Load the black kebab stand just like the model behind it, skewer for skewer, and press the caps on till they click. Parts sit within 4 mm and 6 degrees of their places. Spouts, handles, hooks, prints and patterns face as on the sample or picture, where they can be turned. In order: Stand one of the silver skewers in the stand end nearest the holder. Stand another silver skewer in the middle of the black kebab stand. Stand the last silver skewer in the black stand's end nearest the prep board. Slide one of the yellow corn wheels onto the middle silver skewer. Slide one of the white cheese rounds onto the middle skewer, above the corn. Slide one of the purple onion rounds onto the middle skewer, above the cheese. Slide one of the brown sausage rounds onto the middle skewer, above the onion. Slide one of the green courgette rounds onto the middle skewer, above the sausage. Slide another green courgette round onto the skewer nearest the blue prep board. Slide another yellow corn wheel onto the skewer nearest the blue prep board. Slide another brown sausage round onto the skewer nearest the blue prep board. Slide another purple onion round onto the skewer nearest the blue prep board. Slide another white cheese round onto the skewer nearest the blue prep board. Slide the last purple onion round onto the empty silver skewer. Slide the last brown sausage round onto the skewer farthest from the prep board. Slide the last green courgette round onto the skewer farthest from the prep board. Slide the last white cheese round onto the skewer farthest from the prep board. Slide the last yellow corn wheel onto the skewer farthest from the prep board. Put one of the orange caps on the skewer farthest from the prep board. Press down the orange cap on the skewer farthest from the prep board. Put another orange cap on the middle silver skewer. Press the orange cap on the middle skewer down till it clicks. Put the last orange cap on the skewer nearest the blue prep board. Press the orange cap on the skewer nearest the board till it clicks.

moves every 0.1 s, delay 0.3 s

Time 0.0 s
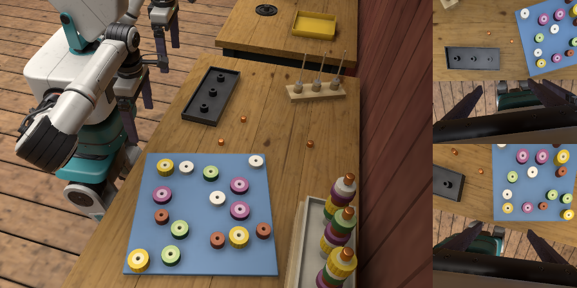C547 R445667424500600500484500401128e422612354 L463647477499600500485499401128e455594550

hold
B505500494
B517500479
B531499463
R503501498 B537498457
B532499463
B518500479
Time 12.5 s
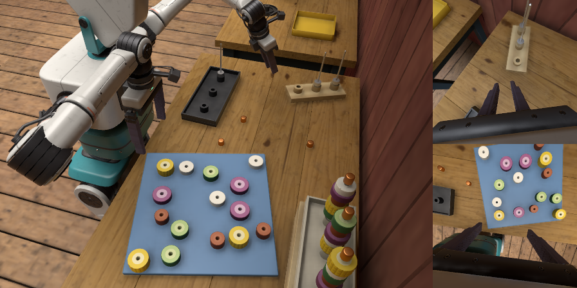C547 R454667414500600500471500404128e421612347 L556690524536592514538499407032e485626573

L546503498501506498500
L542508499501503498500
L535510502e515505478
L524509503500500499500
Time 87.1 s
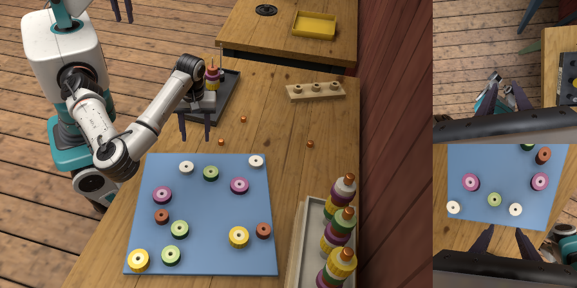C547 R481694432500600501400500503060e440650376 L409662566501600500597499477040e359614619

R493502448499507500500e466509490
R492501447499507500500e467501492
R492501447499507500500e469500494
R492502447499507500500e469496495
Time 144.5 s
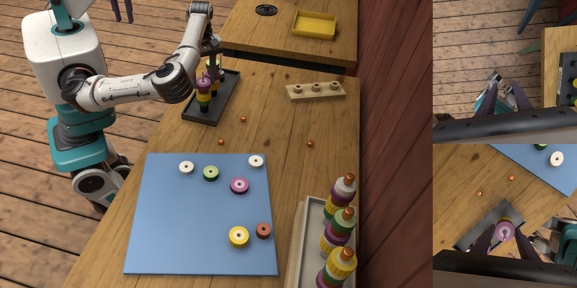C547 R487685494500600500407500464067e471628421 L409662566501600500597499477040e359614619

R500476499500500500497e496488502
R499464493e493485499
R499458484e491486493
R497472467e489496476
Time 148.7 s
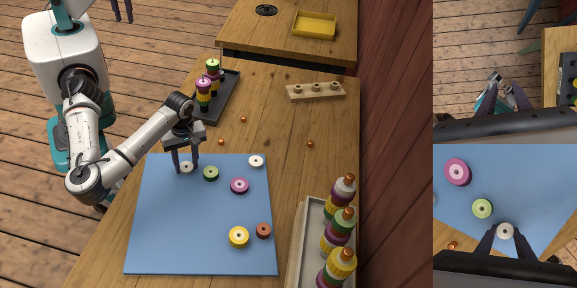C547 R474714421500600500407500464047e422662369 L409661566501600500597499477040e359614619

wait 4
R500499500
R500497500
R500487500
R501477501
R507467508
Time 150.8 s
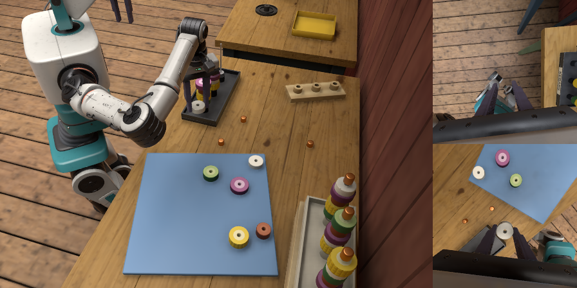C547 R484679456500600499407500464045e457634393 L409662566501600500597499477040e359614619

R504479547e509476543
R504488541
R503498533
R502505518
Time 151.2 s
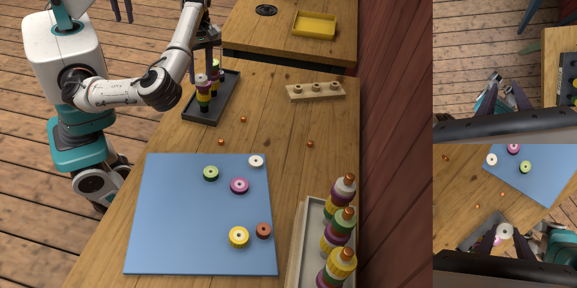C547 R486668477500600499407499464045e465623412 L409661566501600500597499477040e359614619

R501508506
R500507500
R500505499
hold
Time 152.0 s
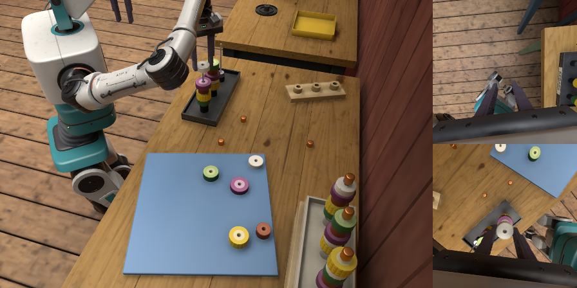C547 R487667494500600500407500464045e468620424 L409662566501600500597499477040e359614619

R499516500
R500517500
R500520500
R500524500
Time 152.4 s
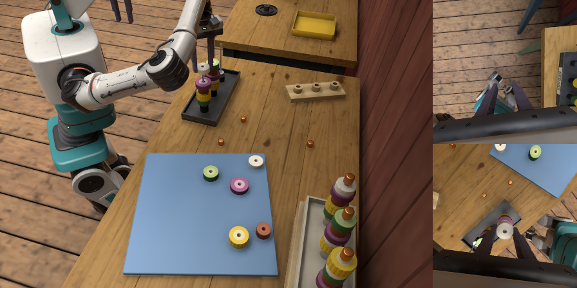C547 R487669494500600500407500464045e469621424 L409662566501600500597499477040e359614619

R500521499
R500515500
R500508500
hold
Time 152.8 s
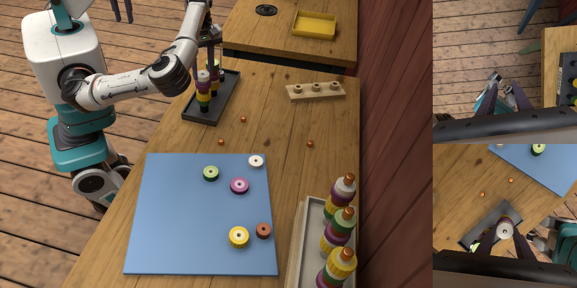C547 R487678494500600500407500464045e470625422 L409661566501600500597499477040e359614619

hold
hold
R501503499500500501512
R501500499500500501516
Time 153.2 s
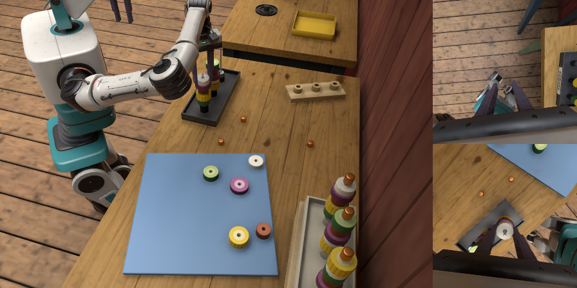C547 R487681494501600500407501464045e471626422 L409661566501600500597499477040e359614619

hold
R500500500
hold
R500497500
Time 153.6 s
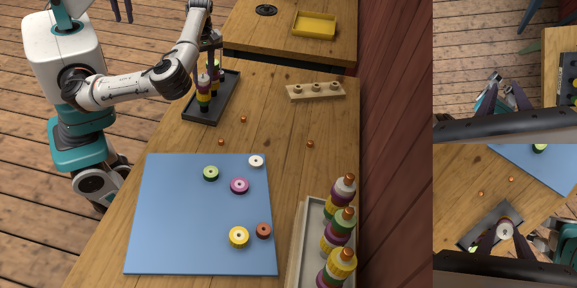C547 R487680494500600500407500464044e471626422 L409662566501600500597499477040e359614619

R500488500
R500478498500500499507e495488501
R499472487
R498471473500501500500
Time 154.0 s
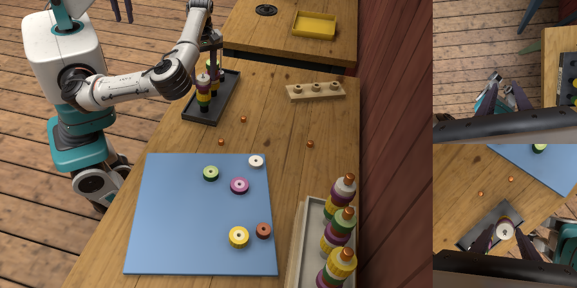C547 R487680494500600500407500464061e471626422 L409661566501600500597499477040e359614619

R498484459
R498500451500501500500
R497511448
R497516449499501501500
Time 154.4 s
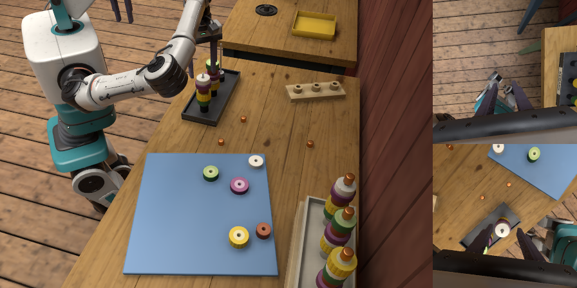C547 R487671490501600500406501465068e467622418 L409662566501600500597499477040e359614619

R497519452499502501500
R498521455e479521465
R498518465
R499512476
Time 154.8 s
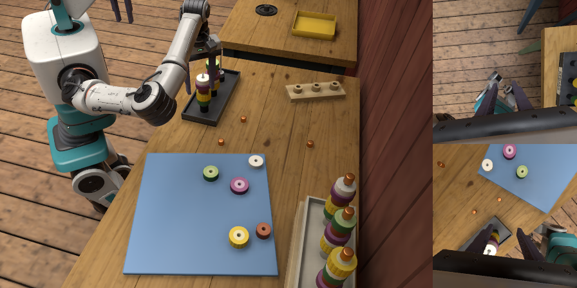C547 R485672466500600501406501466068e461630400 L409661566501600500597499477040e359614619

R499506488
hold
hold
hold
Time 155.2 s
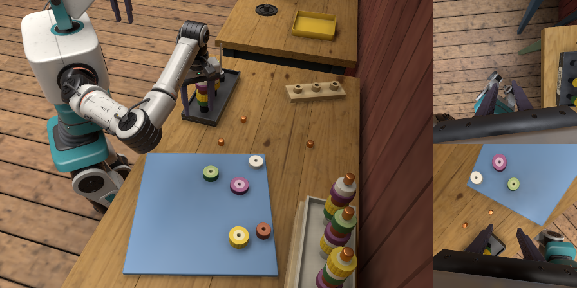C547 R485680451500600500405500467068e453638387 L409661566501600500597499477040e359614619

B504500502
B516500510
B532501520
B545501527
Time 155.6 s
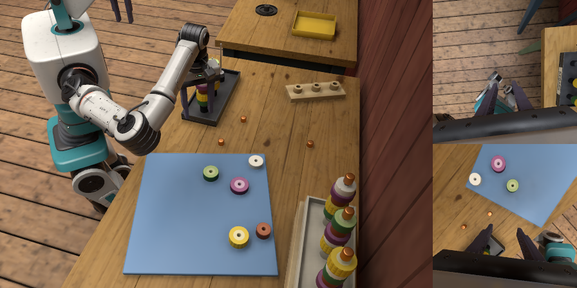C547 R484680450500600500405500467068e453639387 L409662566501600500597499477040e359614619

R503501503 B551501531
R501500501 B550501531
B543501526
B529501518
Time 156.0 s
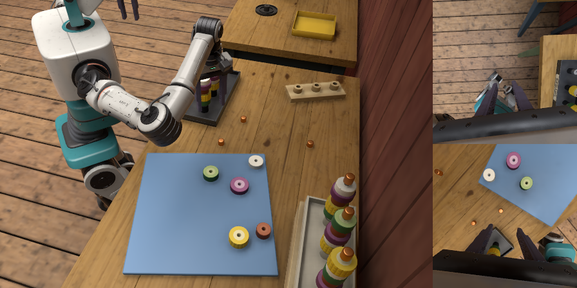C547 R494680458500600500407500464068e469639397 L414661572501600500598499481040e363614624

R499500498 B513500508
hold
hold
hold
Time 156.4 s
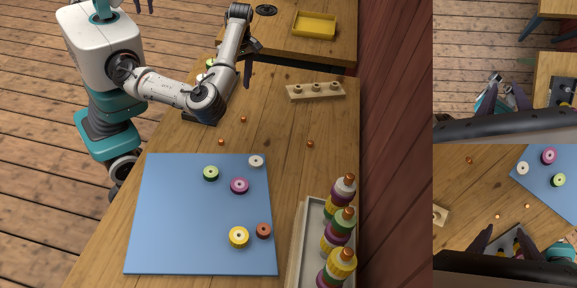C547 R517680481499600499411499455068e493639414 L427662586500600500600500490040e370614632

hold
hold
hold
R502508492
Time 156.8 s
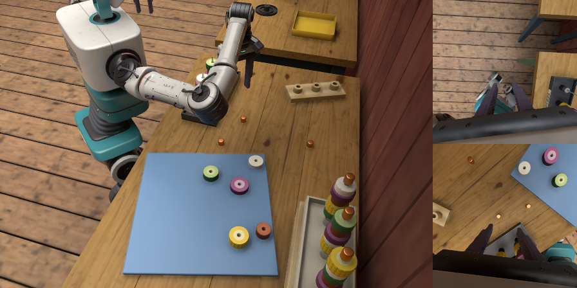C547 R516680480500600500411500455068e493639414 L426661586501600500600499490040e370614632

R505518484
R508528474
R510532465
R508527457
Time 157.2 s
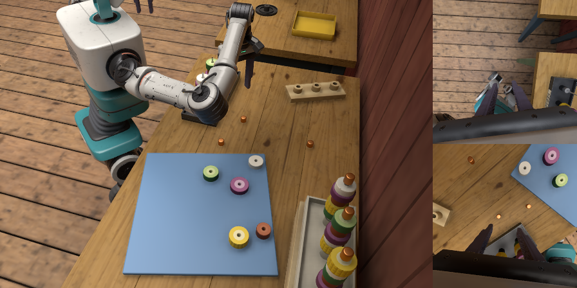C547 R517681480500600500411500455068e493640413 L426662586501600500600499490040e370614632

R506518452
R501509448
R497503446
R496502446499501500500
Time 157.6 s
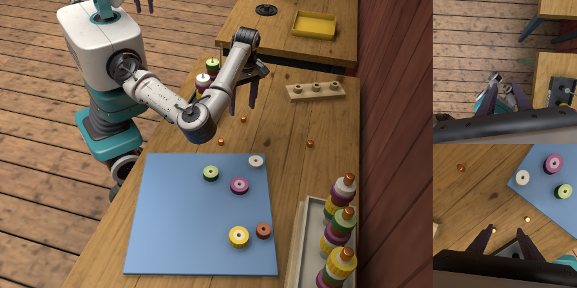C547 R521694465499600500411500455068e484650403 L427661586501600500600499490040e370614632

R495502446
R495502445e467509486
R495502445e466503487
R495502446499501500500e466496488
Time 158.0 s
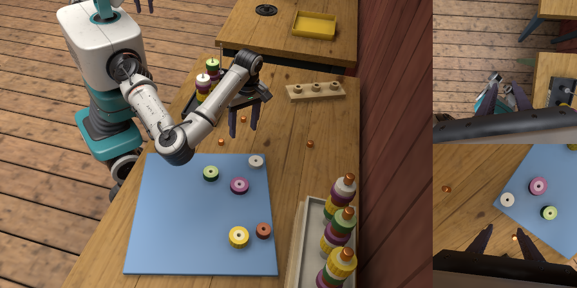C547 R520696442500600500410500456068e470659394 L427661586501600500600499490040e370614632

R495504448e468490490
R496509456e471487492
R497512467e478486495
R499512482e485489497
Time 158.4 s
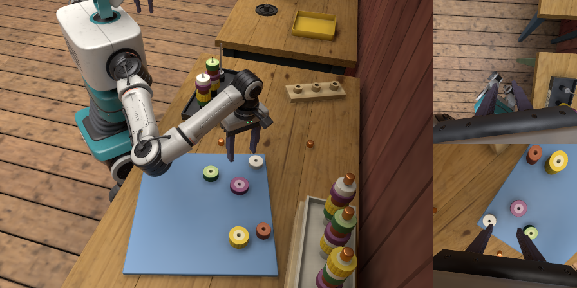C547 R517697418500600501410500456068e456661389 L427662586501600500600499490040e370614632

R500511493500500499500e491491498
R500508499e495494499
R500504500e498497500
Re499498500
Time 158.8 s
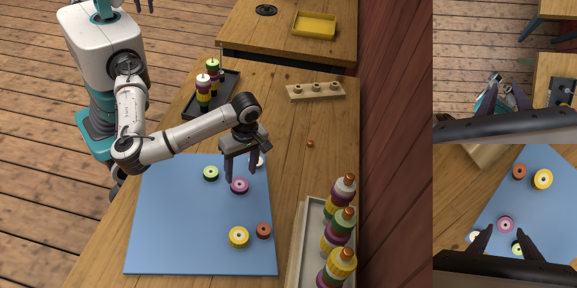C547 R516702403500600500410500457068e446655386 L427661586501600500600499490040e370614632

hold
hold
hold
R500509501
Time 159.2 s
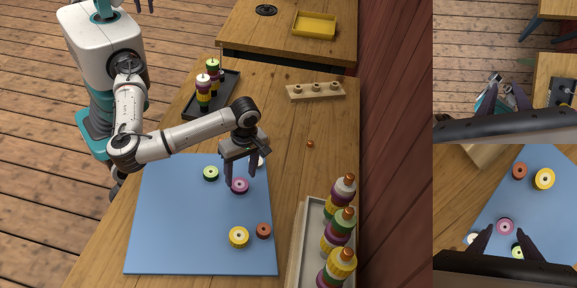C547 R516704403500600500410500457068e444654386 L427661586501600500600499490040e370614632

R500518501
R500520500
R500518500
R500511500
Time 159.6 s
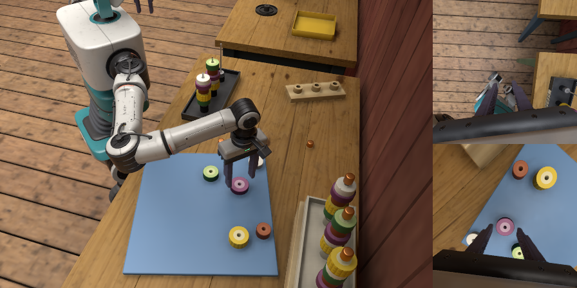C547 R516707403500600500410500457068e444654386 L427662586501600500600499490040e370614632

hold
hold
R500500500500500500497
hold
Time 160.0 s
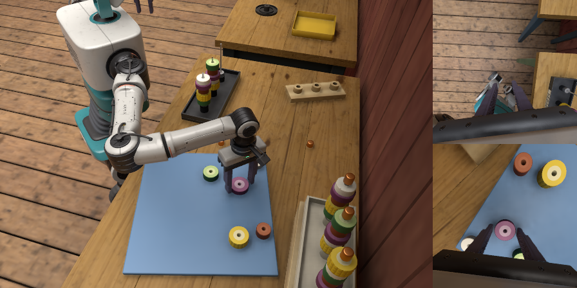C547 R516713403500600500410500457068e443653386 L427661586501600500600499490040e370614632

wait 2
R500500500500500500497
hold
R500500500500500500497
hold
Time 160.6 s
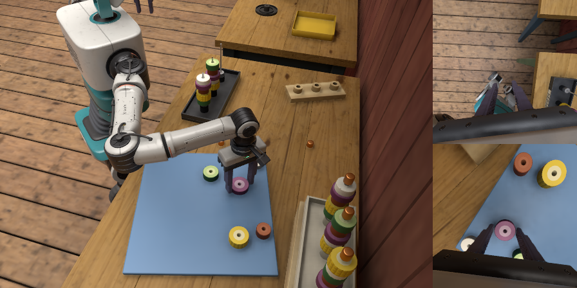C547 R516713403500600500410500457065e443653386 L427661586501600500600499490040e370614632

R500500500500500500497
hold
R500500500500500500497
hold
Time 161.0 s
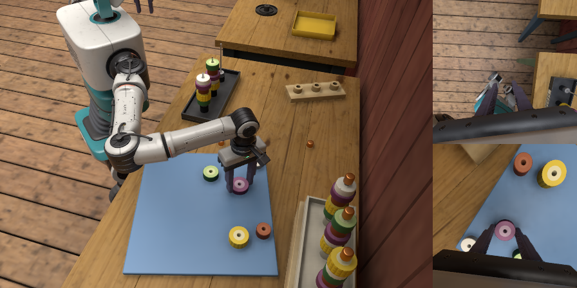C547 R516713403500600500410500457059e443653386 L427661586501600500600499490040e370614632

R500500500500500500497
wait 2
R500500500500500500497
hold
R500499500
R500496500
R500487501
R500478504
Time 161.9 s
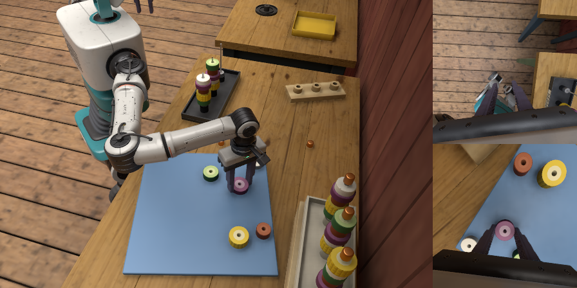C547 R516713403500600500410500457052e443653386 L427661586501600500600499490040e370614632

R501471517e509489502
R503470532e515483503
R504480546500501500500e523488505
R505490553
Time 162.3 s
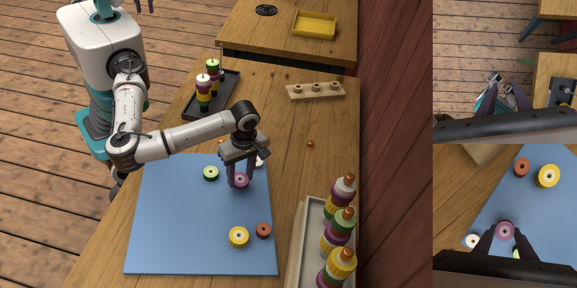C547 R516708404500600500410500457052e444653386 L427661586501600500600499490040e370614632

R505495554500501500500
R505496554500501501500
R505496555
R505496555501501500500
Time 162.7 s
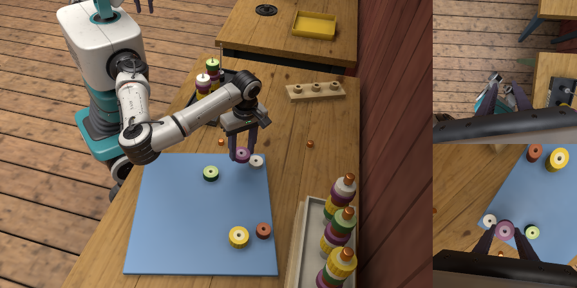C547 R518698425501600500409500458052e453648388 L427661586501600500600499490040e370614632

R505495555
R504494555501501500500
R504491554501501500500
R503486552e541504535 Le499500500
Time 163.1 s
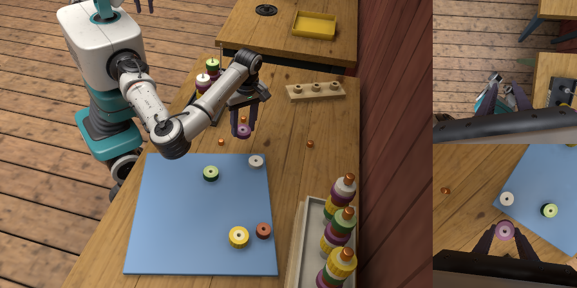C547 R520696449500600500409500459052e470650394 L427661586501600500600499490040e370614632

R498479549500501500500
R492473546e531490537
R488471545501501500500e525481535
R487471545501501500500e521474536
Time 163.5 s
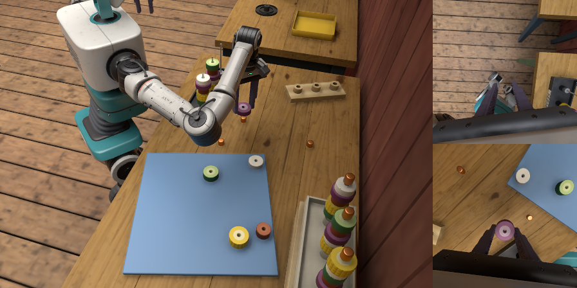C547 R522691472500600500408500460052e489654408 L427662586501600500600499490040e370614632

R487471545e518472538
R487471546500501500500e514470538
R487474546e509466539
R486476547501501500500e503463537
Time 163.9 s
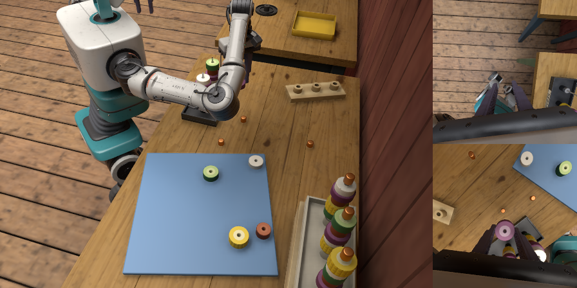C547 R517679492500600500408500461052e502646424 L427662586501600500600499490040e370614632

R485479549e498461537
R485482550e493460539
R486486551501501500500e492466542
R487491551e494478544
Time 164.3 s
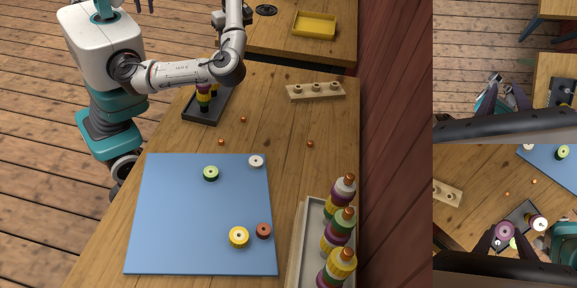C547 R511667512500600500407500463052e506631442 L427662586501600500600499490040e370614632

R488498544501501500500e496489539
R490505534
R494508520
R498509507
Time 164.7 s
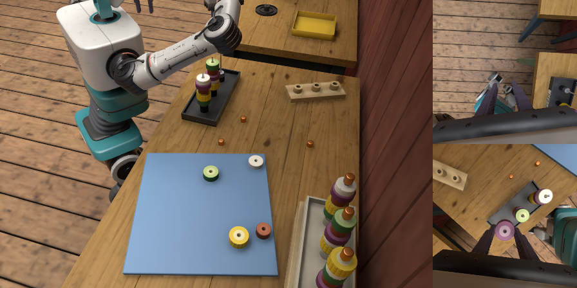C547 R505662534500600500407500464052e503617460 L427661586501600500600499490040e370614632

R500507501
R501504500
hold
hold
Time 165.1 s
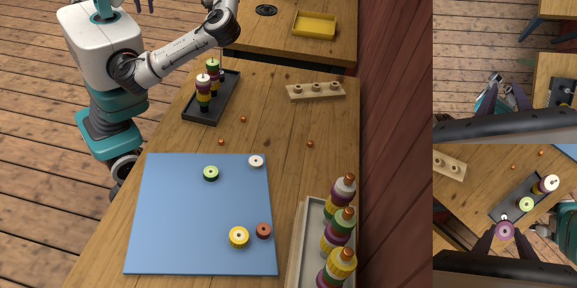C547 R503665542500600500406500465052e503617469 L427662586501600500600499490040e370614632

R500500499
hold
R500501500
R501508500
R502515500
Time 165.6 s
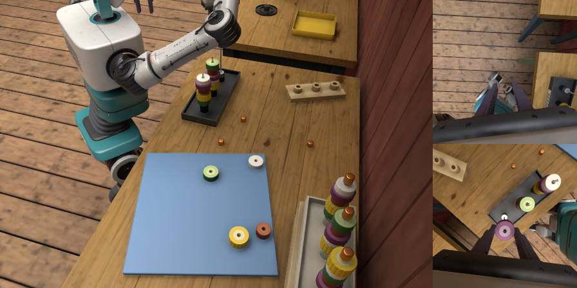C547 R503666542500600500406500465052e503617469 L427662586501600500600499490040e370614632

R501522500
R500526500
R500532500
R500538500
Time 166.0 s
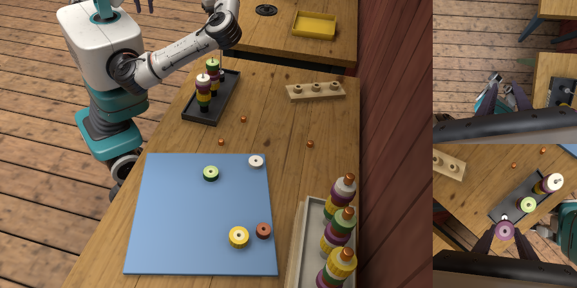C547 R503669542500600500406500465052e504619468 L427662586501600500600499490040e370614632

R500540500
R500540500e505514499
R500540500e505514499
R500538500e505515500
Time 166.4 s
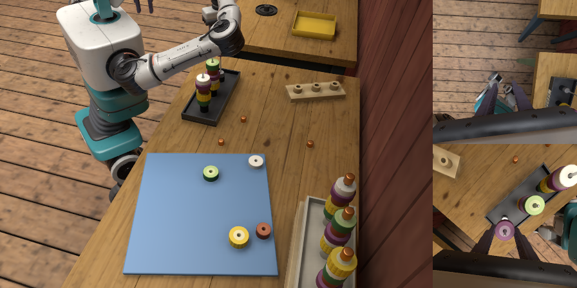C547 R503682542500600500406500465052e507624467 L426661586501600500600499490040e370614632

R500531500e504512500
R500523499
R500512500
hold
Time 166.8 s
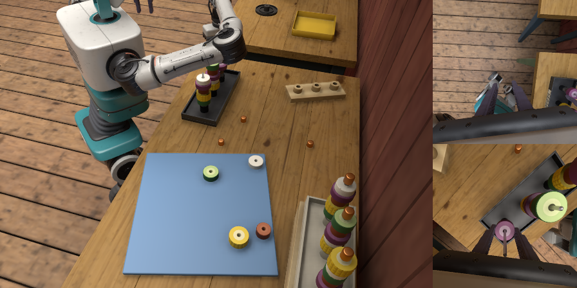C547 R503698542500600500406500465052e509630467 L426661586501600500600499490040e370614632

R499504500499500500497
hold
hold
hold
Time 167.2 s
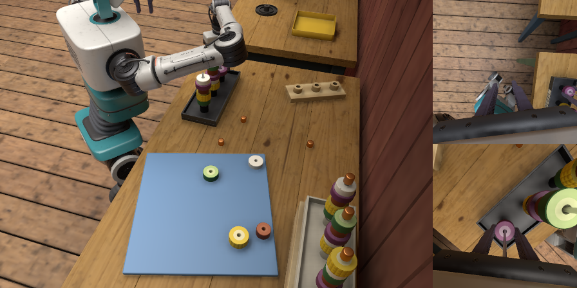C547 R504703542500600501406501465051e510632467 L426661586501600500600499490040e370614632

R499504499500500501500
hold
hold
R499502500499500501514
R499501500499500501518
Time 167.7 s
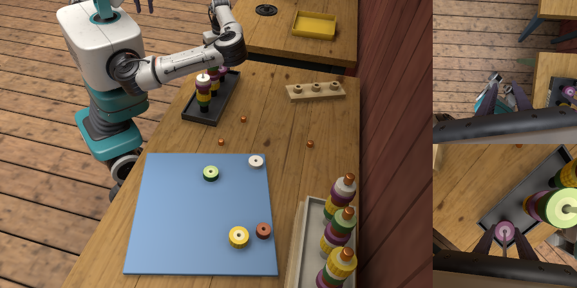C547 R504704542501600501406501465051e510632467 L426662586501600500600499490040e370614632

hold
hold
hold
R500497500
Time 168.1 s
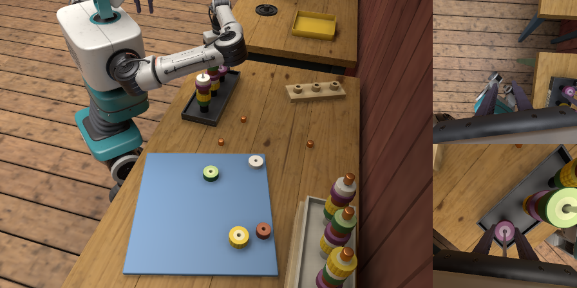C547 R504704542500600500406500465051e510632467 L427662586501600500600499490040e370614632

R501487500
R501475500
R500461500
R499450500
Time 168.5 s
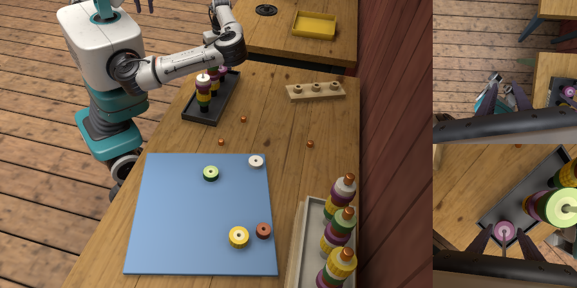C547 R503703542500600500406500465069e510632467 L427661586501600500600499490040e370614632

R500446500
R502447497500500500497
R508457483500502500500e492482487
R514470467500505500500
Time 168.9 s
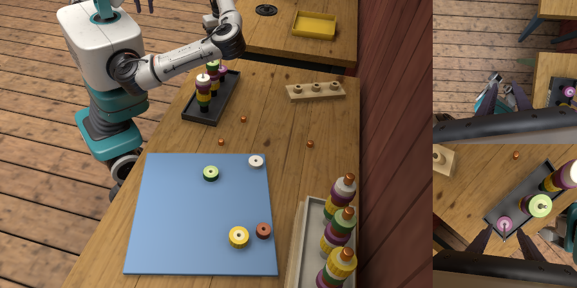C547 R503685542500600500406500465069e508626467 L427661586501600500600499490040e370614632

R519485456500507500497
R522497451500507500500
R523506450499507500497
R522511450499507500500
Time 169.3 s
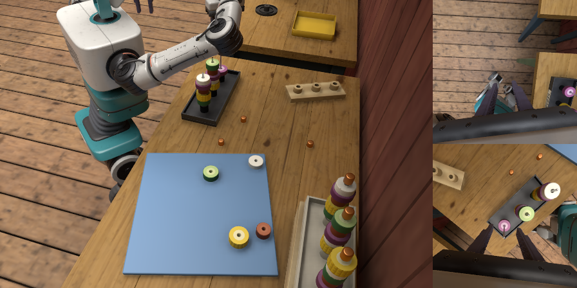C547 R508668532500600501405500470063e504619461 L426662586501600500600499490040e370614632

R521516452499507500497e494516458
R521519452499507500500
R521519452499507500497
R521520452500508500500
